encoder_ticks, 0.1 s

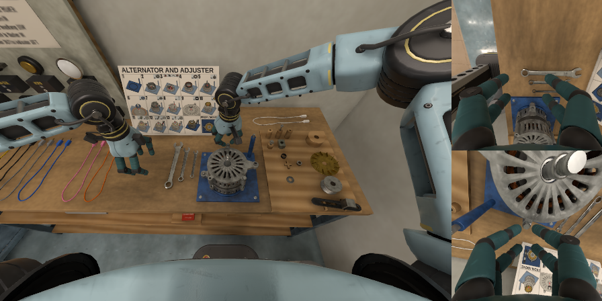R joints 117 8 -127 90 -67 54 139, 497 0 133, 16 5 -99, -35 94 0, 15, tips 19 -15 131, 19 16 131, -19 15 131, -19 -15 131. L joints 108 73 -108 128 -86 86 54, 379 260 164, 1 0 -100, 100 0 1, 55, tips 19 35 132, 19 -36 131, -19 -35 131, -19 35 131. Torso joints 740. Base. Head 0 54. Camera 126 2 578, 58 0 -81, 0 -100 0
3383,2135,602,3072,1283,2665,3632,15,19,-15,131,19,16,131,-19,15,131,-19,-15,131,3279,2873,823,3504,1067,3030,2666,55,19,35,132,19,-36,131,-19,-35,131,-19,35,131,740,0,0,2048,2049,2667

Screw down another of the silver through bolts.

3323,2189,671,3067,1270,2688,3213,15,19,-15,131,19,15,131,-19,15,131,-19,-14,131,3279,2873,823,3504,1067,3030,2666,55,19,36,131,19,-35,131,-19,-35,131,-19,34,131,740,0,0,2048,2048,2667
